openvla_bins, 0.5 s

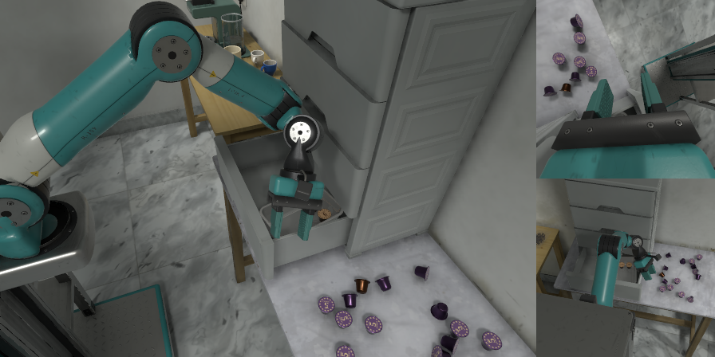R 41 101 694, -14 99 10, -97 -11 -23, 45. Camera 748, 0 -73 -69

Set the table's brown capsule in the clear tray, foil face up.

167 165 131 179 177 151 122
